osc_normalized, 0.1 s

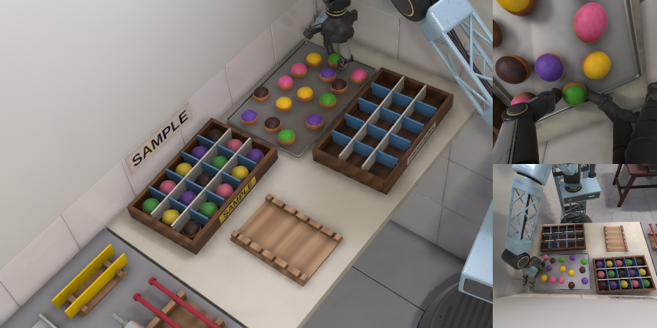R 744 -372 33, 6 -5 -100, 79 -61 7, 45, tips 0 -36 176, 30 124 157, 0 33 178, -30 121 160. Base. Camera 39 1065 1508, 39 -51 -77, -87 -48 -13

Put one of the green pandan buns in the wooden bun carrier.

[0.000, 0.000, 0.000, 0.000, 0.000, 0.000, 0.64, 0.000, -0.006, -0.006, 0.000, -0.008, 0.008, 0.000, 0.000, 0.000, 0.000, -0.007, 0.006, 0.000, 0.000, 0.000]
